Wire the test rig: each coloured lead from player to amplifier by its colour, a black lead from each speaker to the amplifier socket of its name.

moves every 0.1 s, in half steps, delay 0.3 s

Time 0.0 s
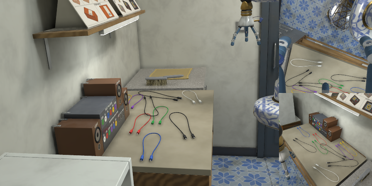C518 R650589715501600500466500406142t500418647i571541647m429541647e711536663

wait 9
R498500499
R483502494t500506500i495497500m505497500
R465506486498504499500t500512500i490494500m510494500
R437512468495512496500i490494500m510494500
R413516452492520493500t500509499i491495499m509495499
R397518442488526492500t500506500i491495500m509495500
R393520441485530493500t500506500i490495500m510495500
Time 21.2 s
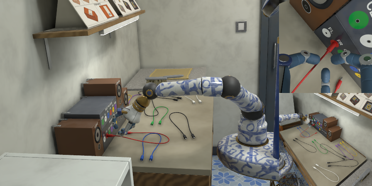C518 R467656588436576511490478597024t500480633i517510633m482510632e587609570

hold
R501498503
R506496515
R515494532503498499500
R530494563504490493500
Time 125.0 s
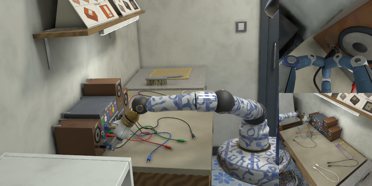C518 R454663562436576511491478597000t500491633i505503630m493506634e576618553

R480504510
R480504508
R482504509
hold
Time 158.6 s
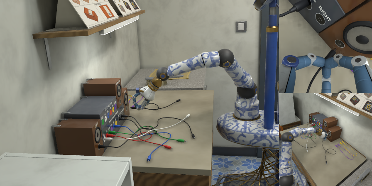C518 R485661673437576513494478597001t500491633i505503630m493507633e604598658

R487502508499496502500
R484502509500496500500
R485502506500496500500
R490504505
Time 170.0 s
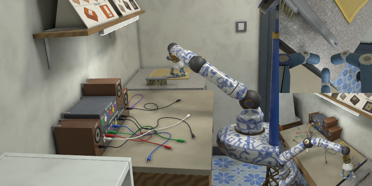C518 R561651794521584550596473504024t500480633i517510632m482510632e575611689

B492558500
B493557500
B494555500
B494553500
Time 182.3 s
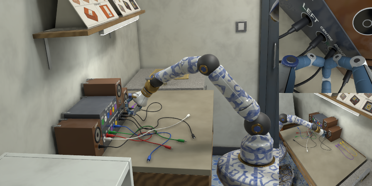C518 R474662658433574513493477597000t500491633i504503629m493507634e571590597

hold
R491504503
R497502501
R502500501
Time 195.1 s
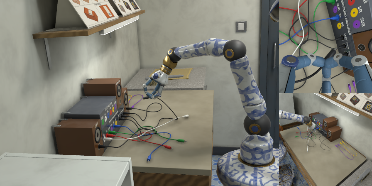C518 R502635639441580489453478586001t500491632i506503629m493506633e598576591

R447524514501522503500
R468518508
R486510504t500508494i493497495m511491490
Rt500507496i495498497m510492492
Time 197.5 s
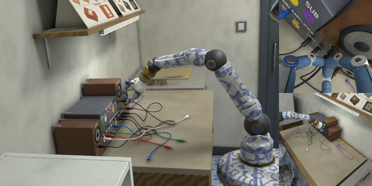C518 R474642650436576513493477597001t500491633i506503630m493506634e578585593

R509500497
R517496493t500509494i492496495m512490489
R522490492i493497495m511491490
R515494494t500508495i494498496m510491491
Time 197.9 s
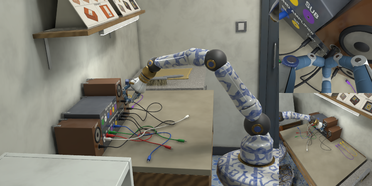C518 R474642650436576513493477597000t500491633i506503630m494506634e579584593

hold
hold
hold
R493502502498502493500
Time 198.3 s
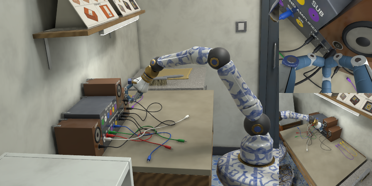C518 R478641648436576513493477597000t500491633i506502630m494506634e582582592

R489502503498504487500
R488504504497504489500
R494504504498502493500
R494504504
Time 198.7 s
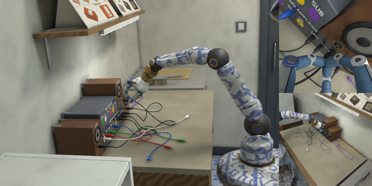C518 R477641648439578513493478597000t500491633i506503630m494506634e581583592

R492504504
R494504506
R494506504
R492506504t500509494i493497495m512490489
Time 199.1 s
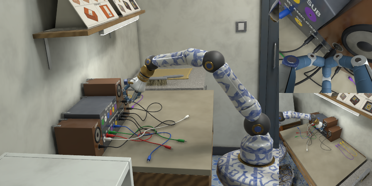C518 R475642649443581513493480598000t500491633i506503630m494506634e576586592

R491504503t500510493i491496494m513490488
R489500503t500511492i490495493m514489487
R489498501
hold
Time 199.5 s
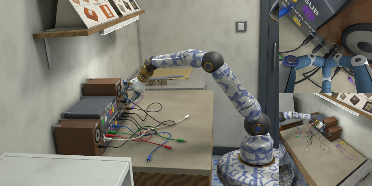C518 R475643650443581513493479598000t500491633i506502630m494506634e575587593

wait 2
R491502501t500517487i484492486m521485478
R489502503t500524479i476487474m528481464
R487502502t500524477i475487472m529481462
R482504503t500524477m529480461
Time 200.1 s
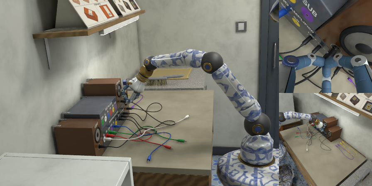C518 R474643650443581513493479598000t500491633i506502630m494506634e574587593

R482504503t500524477i475486472
R482504503
R480506504
R478506503
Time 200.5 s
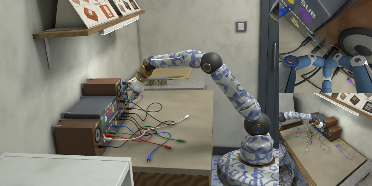C518 R473643650443581513494479598000t500491633i505503629m494507634e574588594

hold
hold
R487506502
R494504500
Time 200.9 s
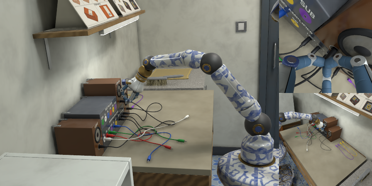C518 R473642650443581513493480598000t500491633i505502629m494507634e573588594

R498502499
R501502498
hold
hold
hold
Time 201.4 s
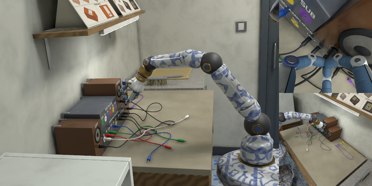C518 R473642650443581513494479598000t500491633i505503630m494507634e574587594

Rt500517484i482490481m522484473
Rt500502494i497499496m504494490
Rt500490499i510506502m490502497
R500500500t500488500i512508503m487504498
Rt500489502m487504500
Rt500495501i509506504m493503502
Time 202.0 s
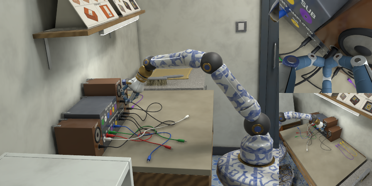C518 R473643650443581513494479598000t500491633i506502629m495507634e574587593

Rt500499500i503502501m498501501
hold
R503500499i501501501
R507498498
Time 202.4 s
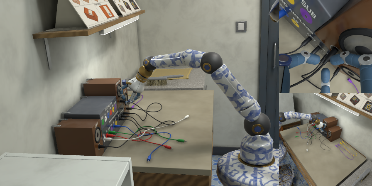C518 R473643650443581513493479598024t500480633i516509632m482510632e574587593

R513494498
R518490497
R525480496i500499499
R527470494
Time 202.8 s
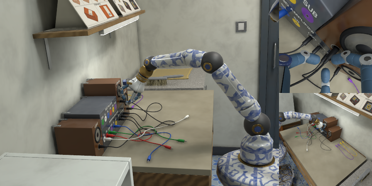C518 R474642650443581513493479598025t500480632i518510633m482510632e575587593

R525468494
R520474496
R511484497
R504494499
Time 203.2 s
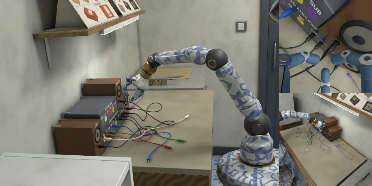C518 R479638649443581513494479598024t500480632i517510632m482510632e579584592

hold
hold
R505494497
R511488497
R523492495
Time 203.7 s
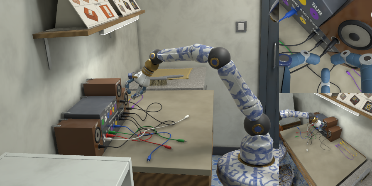C518 R482635648443581513494479598024t500480632i517510632m482510632e582582591

R527502494
R523506495
R516506497
hold
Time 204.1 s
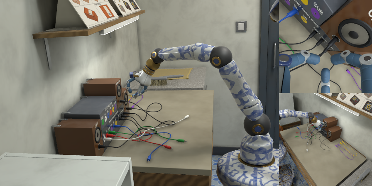C518 R484634648443581513494479598024t500480632i517510632m482510632e584581590

R503502499
hold
hold
hold
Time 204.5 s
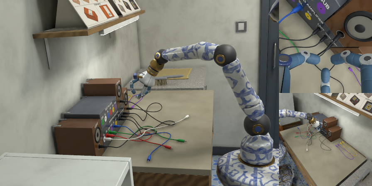C518 R488635647443581513494479598024t500480632i517510632m482510632e588579589

B500496500
B501490500
B502482500
B503475500
B504468500
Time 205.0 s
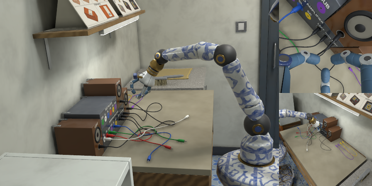C518 R488635648443581513494479598024t500480632i517510632m482510632e588579589

B505461500
B506456500
B506451499
B506446499
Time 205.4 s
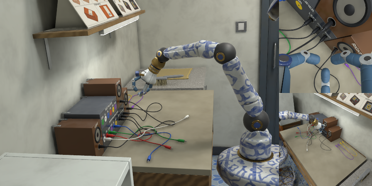C518 R491635659443581513494479598024t500480632i517510632m482510632e590579599

B507441500
B508437500
B508436500
B508435499
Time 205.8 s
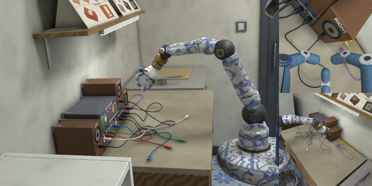C518 R496635681443581513494479598024t500480632i517510632m482510632e595579620

B508433500
B508433500
B508434500
B508436499
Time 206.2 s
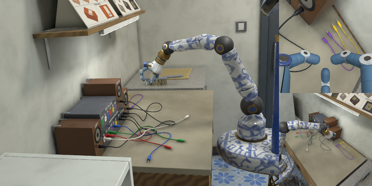C518 R502635709443581513494479598024t500480632i517510632m482510632e601579647

B507439499
B507442500
B506446500
B506451500
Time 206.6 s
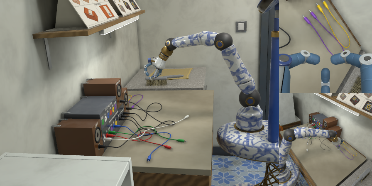C518 R508635737443581513494480598024t500480632i517510632m482510632e607579675

B505457499
B505462500
B504470500
B503476500
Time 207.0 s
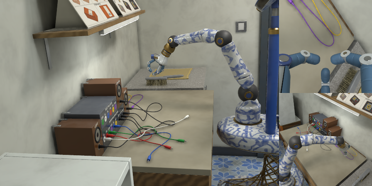C518 R513635759443581513494479598024t500480632i517510632m482510632e612579698

B502484500
B501491500
hold
hold
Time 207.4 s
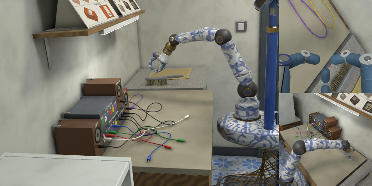C518 R516635771443581513494480598024t500480632i517510632m482510632e615579712

hold
hold
R492506487500498500500
R480514470500494500500
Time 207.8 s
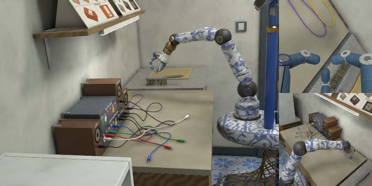C518 R516635772443581514494479598024t500480632i517510632m482510632e616579714

R465526448503476499500
R451536431503458497500
R445540425503446497500
R447538425503440499500
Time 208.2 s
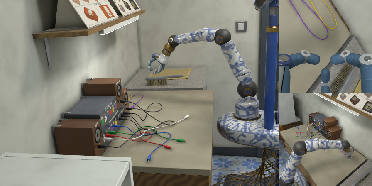C518 R513637768443581511490479597024t500480632i517510632m482510632e615579713

R450538429504438499500
R451536431504438499500
R449536430504436499500
R448536430504436499500
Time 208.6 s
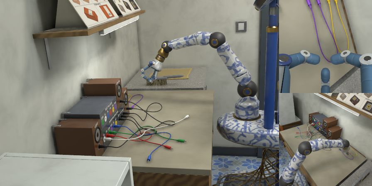C518 R502645751444582490452477585024t500480632i518509632m482510632e608583716

R445540425504438501500
R444542422503440503500
R452544429503452503500
R460544442501466503500
